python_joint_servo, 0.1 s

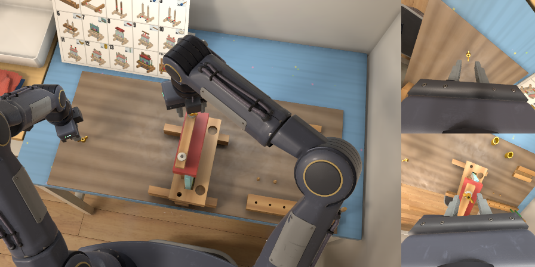R joints -5 48 50 76 -48 89 -145, 477 7 313, 0 0 -100, 39 -92 0, 41. L joints 7 37 -17 102 -15 36 -69, 447 351 90, 0 0 -100, 86 50 0, 30. Torso joints 549. Base. Camera 110 -91 1166, 34 7 -94, 18 -98 -1
right.servo_j([-0.086, 0.834, 0.875, 1.329, -0.830, 1.559, -2.530])
right.gripper.move(0.041)
left.servo_j([0.126, 0.640, -0.304, 1.774, -0.253, 0.633, -1.208])
left.gripper.move(0.030)
torso.move(0.549)
base.move(0.000, 0.000, 0.000)

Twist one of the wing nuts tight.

right.servo_j([-0.087, 0.835, 0.873, 1.325, -0.830, 1.562, -2.531])
